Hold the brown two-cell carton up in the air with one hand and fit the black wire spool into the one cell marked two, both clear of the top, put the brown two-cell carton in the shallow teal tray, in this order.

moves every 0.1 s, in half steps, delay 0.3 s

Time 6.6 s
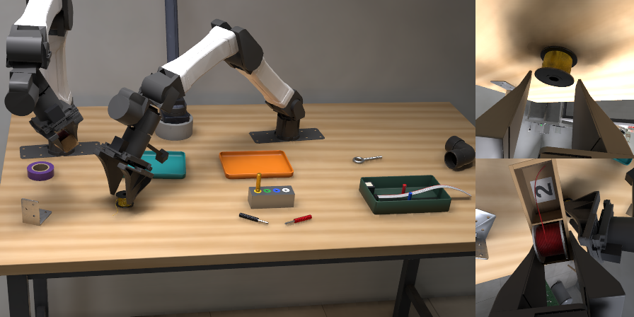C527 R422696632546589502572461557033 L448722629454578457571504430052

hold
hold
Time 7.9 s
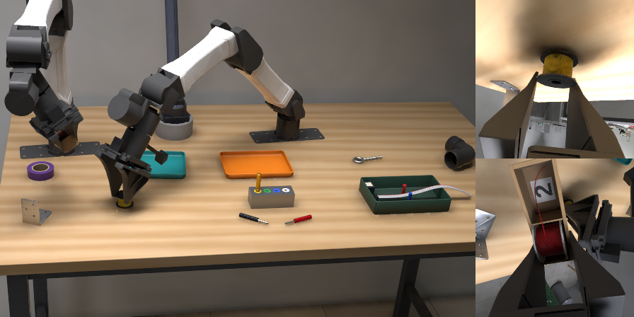C527 R422696632546589502572461557033 L447721629453577456571504430038

R521498512499500497500 L466370562446520538500
R540500524498502499500 L462368566445520539500
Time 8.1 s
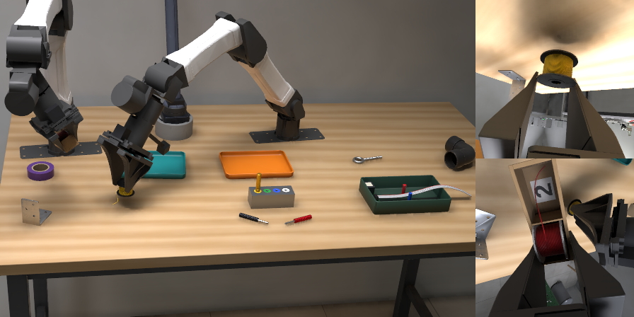C527 R422696632546589502572461557033 L448713634450573454569502428038

R560502537497504501500 L460370570445518541500
R576504546 L462376571447518540500
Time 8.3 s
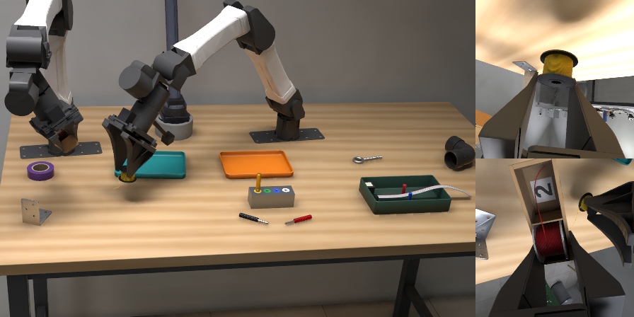C527 R423696632546589502572461558033 L447705641444566451565500424038

R584502552497508501500 L462388571447516540500
R586502553 L464398567447516540500
